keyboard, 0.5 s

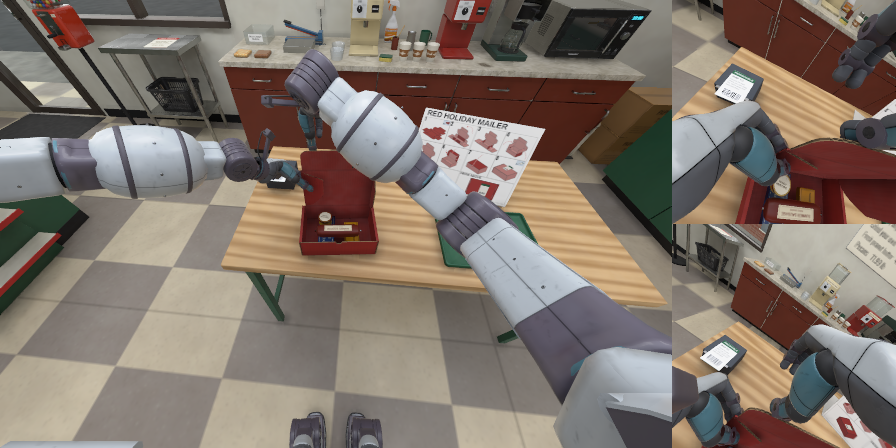R -68 402 639, 0 100 9, 0 -9 100, 55, tips 21 20 153, 30 96 155, 6 96 154. L -92 537 585, 80 60 -8, 25 -44 -86, 3, tips 17 -46 152, 29 -63 151, 7 -75 154. Base. Head 0 52. Camera 715, 0 79 62, 100 0 0

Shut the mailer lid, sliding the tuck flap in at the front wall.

R> f2 s24 thumb 0 0 1 L> a1 x3
